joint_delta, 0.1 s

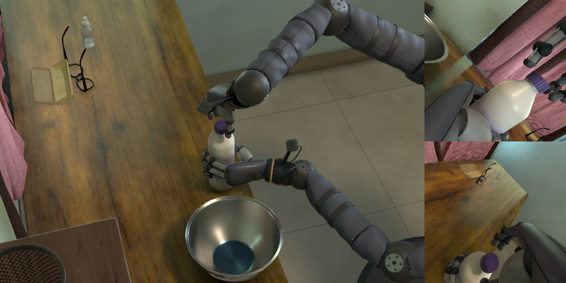R joints 118 27 -112 73 82 -106 113, 624 -269 220, 0 0 -100, 22 -98 0, 56, tips 15 11 124, 24 82 125, 6 82 125, -10 41 64, -22 40 58. L joints 53 -15 -71 62 -40 -43 173, 631 -288 113, 45 -89 0, -89 -45 0, 37, tips 16 -20 124, 21 -74 125, 4 -71 125, -12 -75 121, -28 -91 109. Torso joints 520. Camera 942 828 1419, -18 -65 -74, -96 27 -1

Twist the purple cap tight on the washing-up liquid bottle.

R531486485475522494475499t499500500i500500500m500500500r500500500l500500502 L500500500501502500499485t503467490i500518497m500509496r500503499l500500500
